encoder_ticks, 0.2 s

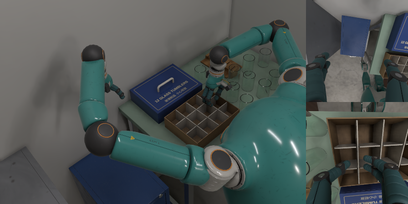R joints 88 72 -58 132 92 -88 -7, 377 -166 891, 0 8 -100, 5 100 8, 30, tips 0 -25 145, 12 23 147, -12 23 146. L joints 132 72 -89 84 -67 98 -49, 540 255 1075, 0 0 -100, 0 -100 0, 126, tips 0 75 145, 12 -74 147, -12 -74 147. Torso joints 414. Base. Camera -235 689 1968, 53 -45 -72, -70 -70 -8
3053,2872,1394,3553,3097,1049,1970,30,0,-25,145,12,23,147,-12,23,146,3549,2864,1030,3006,1286,3161,1488,126,0,75,145,12,-74,147,-12,-74,147,414,0,0,2048

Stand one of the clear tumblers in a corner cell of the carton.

3067,2951,1405,3521,3157,1051,1832,65,0,-42,145,12,40,147,-12,40,146,3553,2864,1031,3006,1286,3164,1489,126,0,75,145,12,-74,147,-12,-74,147,412,0,0,2048
